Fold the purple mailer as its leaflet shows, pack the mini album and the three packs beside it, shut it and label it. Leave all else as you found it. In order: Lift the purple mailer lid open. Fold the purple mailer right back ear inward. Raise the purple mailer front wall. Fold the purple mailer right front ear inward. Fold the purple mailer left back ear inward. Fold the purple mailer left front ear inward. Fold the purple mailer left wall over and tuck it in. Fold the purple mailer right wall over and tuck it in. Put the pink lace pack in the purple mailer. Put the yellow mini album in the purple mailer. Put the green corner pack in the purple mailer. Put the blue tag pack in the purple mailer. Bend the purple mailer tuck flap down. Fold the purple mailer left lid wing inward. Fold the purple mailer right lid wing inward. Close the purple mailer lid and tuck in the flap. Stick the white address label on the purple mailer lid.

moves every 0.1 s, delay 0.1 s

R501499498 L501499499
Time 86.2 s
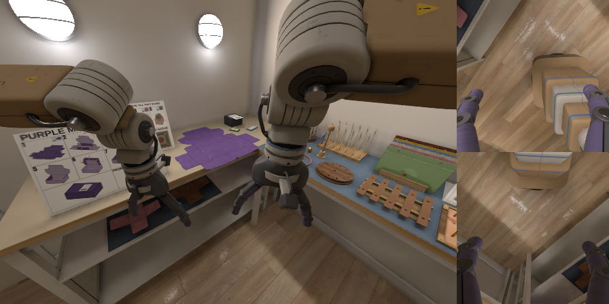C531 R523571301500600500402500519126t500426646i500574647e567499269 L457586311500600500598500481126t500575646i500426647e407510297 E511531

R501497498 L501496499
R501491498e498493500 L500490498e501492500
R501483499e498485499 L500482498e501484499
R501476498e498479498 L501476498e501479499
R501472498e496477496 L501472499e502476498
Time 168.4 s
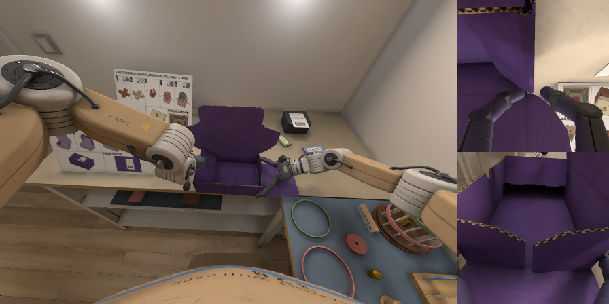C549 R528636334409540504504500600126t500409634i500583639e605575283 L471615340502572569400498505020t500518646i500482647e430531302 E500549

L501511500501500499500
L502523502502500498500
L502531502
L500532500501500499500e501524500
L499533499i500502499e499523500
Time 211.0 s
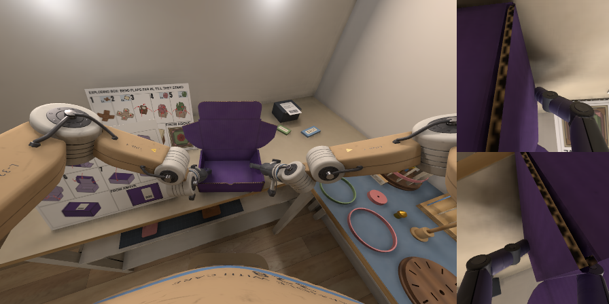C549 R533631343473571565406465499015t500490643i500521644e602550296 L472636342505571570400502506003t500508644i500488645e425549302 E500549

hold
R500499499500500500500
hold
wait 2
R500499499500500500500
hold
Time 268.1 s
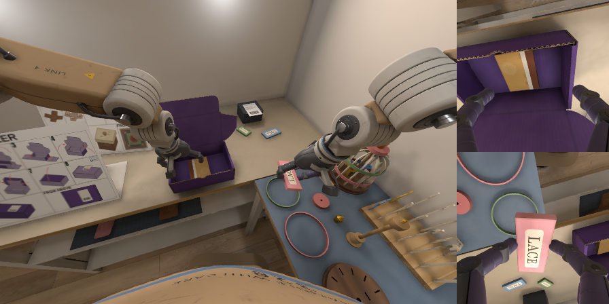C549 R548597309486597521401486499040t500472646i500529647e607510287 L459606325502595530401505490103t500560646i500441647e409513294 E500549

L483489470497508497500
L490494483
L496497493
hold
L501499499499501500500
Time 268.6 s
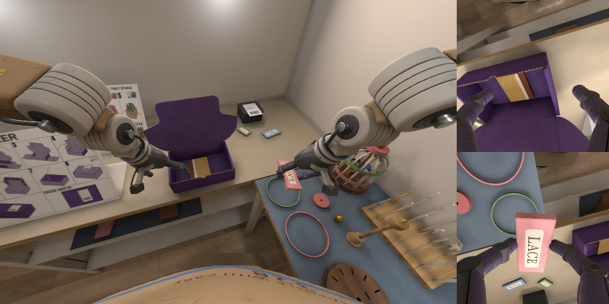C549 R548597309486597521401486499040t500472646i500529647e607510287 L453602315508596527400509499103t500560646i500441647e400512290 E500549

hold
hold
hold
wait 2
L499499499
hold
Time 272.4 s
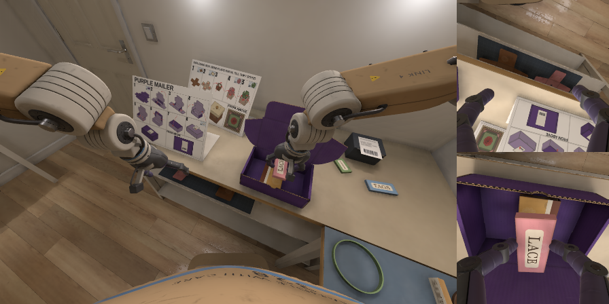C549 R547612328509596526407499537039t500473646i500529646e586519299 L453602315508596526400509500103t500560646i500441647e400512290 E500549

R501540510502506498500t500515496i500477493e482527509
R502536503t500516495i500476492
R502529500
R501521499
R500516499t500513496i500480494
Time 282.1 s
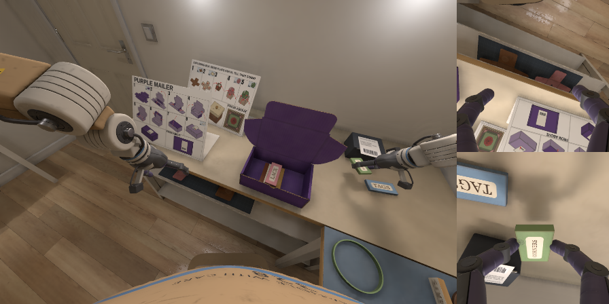C549 R635618329502590544400500505039t500474646i500530646e643538243 L453602315508596526400509500103t500560646i500441647e399512290 E500549

R521474443499504500500
R521474443499505500500
R519474442499505501500
R512475444499505501500e493504455
R488480461498506500500e495491470
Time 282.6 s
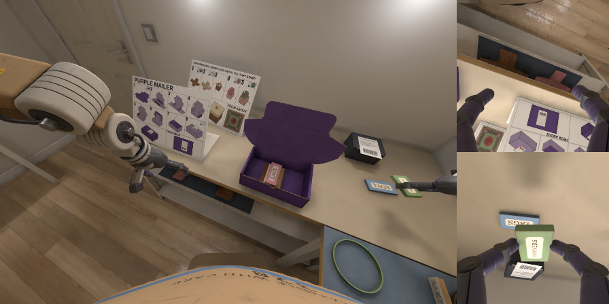C549 R645605300505590544401499513039t500474646i500530646e642545214 L453602315508596526400509500103t500560646i500441647e399512290 E500549

R462487483498507499500e501481496
R445496506498506500500e507482526
R441502518499505501500
R458503517
R477501508500501501500
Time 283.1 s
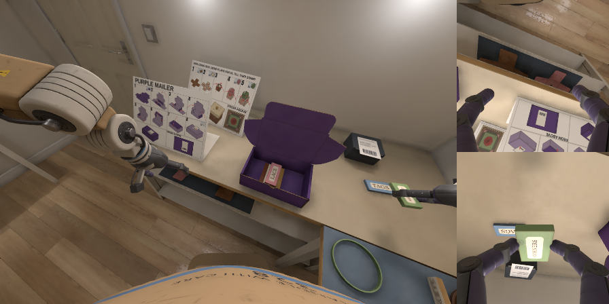C549 R625603298510590541403500523039t500474646i500530646e644539225 L453603315508596526400509500103t500560646i500441647e399513290 E500549

R487499503
R488499503500501500500
R488499504
R488499504
R488500504500500501500
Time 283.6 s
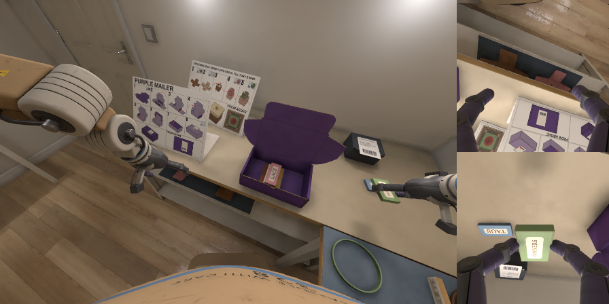C549 R618604300511591541403500525039t500474646i500530646e644538233 L453603315508596526400509500103t500560646i500441647e399513290 E500549

R486501504
R488500504500501500500
R489499504e498495519 Le500501499
R490498504500501500500e496493518
R477499510500502500500e491481536
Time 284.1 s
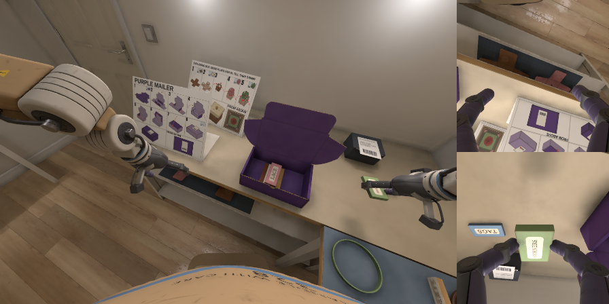C549 R613604303511591541403500526039t500474646i500530646e643536241 L453603315508596526400509500103t500560646i500441647e399512290 E500549

R456503517499503500500e477464568
R443504524499504500500e458455586
R439505525499504500500e443462584
R438505524500504501500e433470572
R437505524500504501500e427480561
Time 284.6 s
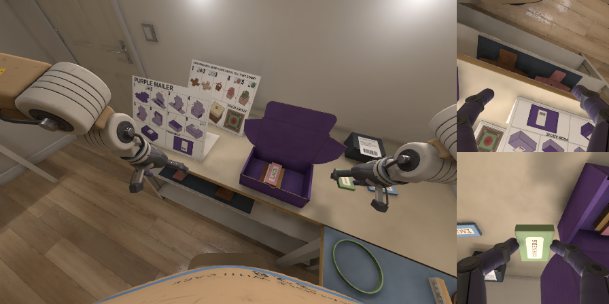C549 R586607315514591539406501533039t500474646i500530646e620517279 L453602315508596526400509500103t500560646i500441647e399512290 E500549

R438504524500504501500e429490547
R437505525500504501500e432499537
R438506525500504501500
R440507525500503501500
R454516520500502501500
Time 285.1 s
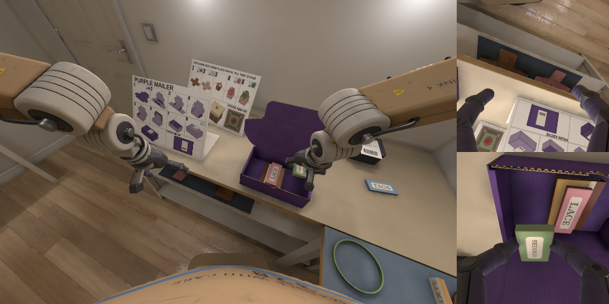C549 R558610327517591537408501540039t500474646i500530646e585516298 L453602315508596526400509500103t500560646i500441647e400512290 E500549

R473529512500501501500
R491535506
R499532502501500500500e493523505
R502524500e498519503
R502519499e500520503
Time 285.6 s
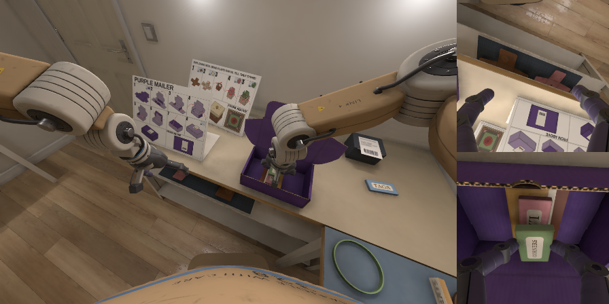C549 R547624332517591536409501542039t500474646i500530646e576528302 L453602315508596526400509500103t500560646i500441647e399512289 E500549

R502512499
hold
hold
Rt500515496i500478494
Rt500507498i500489498
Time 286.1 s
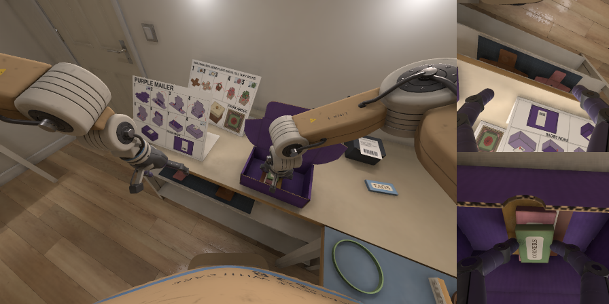C549 R547629332517591537409500541040t500473646i500530647e576532302 L453602315508596526400509500103t500560646i500441647e400512290 E500549

Rt500499500i500500501
Rt500498500i500502500
Rt500496500i500504500
Rt500489500i500509499
Rt500489500i500509500
Rt500493500i500504500
hold
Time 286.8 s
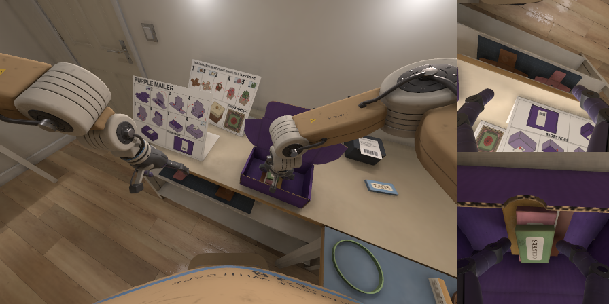C549 R548629332517591537409500541061t500462646i500539647e576532302 L453602315508596526400509500103t500560646i500441647e400512290 E500549

hold
Ri500499500
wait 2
R500489498
R500475498t500498500i500501500
R506463496t500486500i500513500
R516459494499499500500t500474500i500525500e520466491
R534467492498498501500t500474501i500530500e535470487
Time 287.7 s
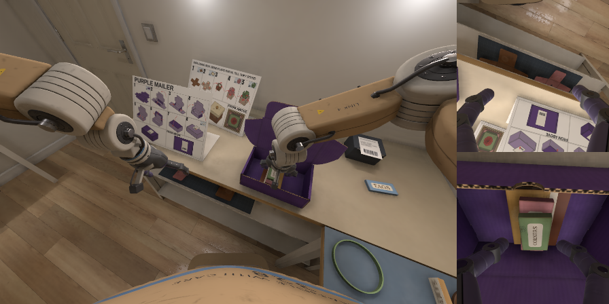C549 R549619331517591537409500541075t500453646i500545647e581522300 L453602315509596526400509500103t500560646i500441647e400512290 E500549

R553483489497498501500t500481500e554482482
R564495487497497501500i500510499
R566499486497497501500t500495499
R566499486497497500500
R565499486497497500500t500499500
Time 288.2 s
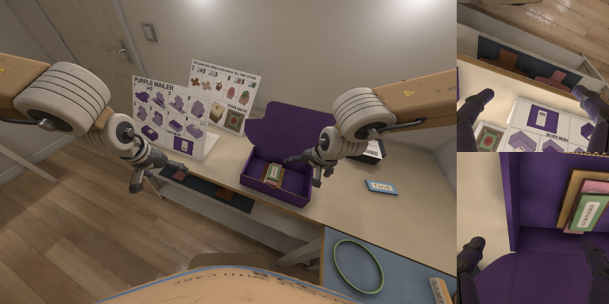C549 R580613325513593533407500536126t500428646i500571647e613518286 L453602315508596526400509500103t500560646i500441647e399512290 E500549

R565499486497497501500t500501500
R565500486497497501500e551523446
R566500487497497500500
R566501487497497500500
R566502490497496500500
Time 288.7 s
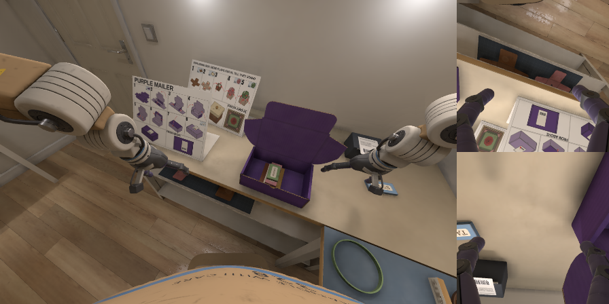C549 R611614319510595529405500531125t500429646i500571647e638529258 L453602315508596526400509500103t500560646i500441647e399512290 E500549

R564504494496496500500
R564507499496495500500
R563510503496495500500
R557511504496495500500
R545508504497496500500
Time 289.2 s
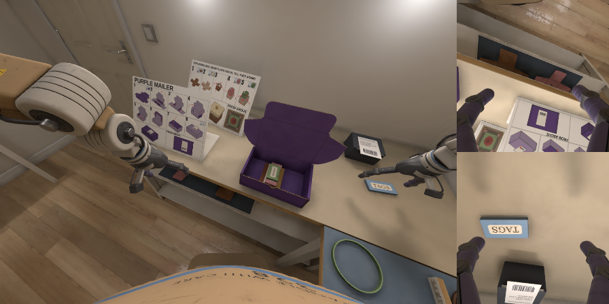C549 R645618318505597523403499523125t500429646i500571647e641534252 L453602315508596526400509500103t500560646i500441647e399512290 E500549

R528504503498497499500e495503516
R512500501e498504509
hold
hold
hold
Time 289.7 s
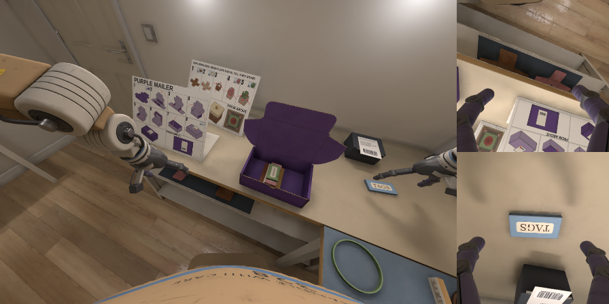C549 R655620319504598520402500519125t500429646i500571647e640535255 L453602315508596526400509500103t500560646i500441647e399512290 E500549

hold
R498511502
R498524505500501500500
R499528505
R499525504
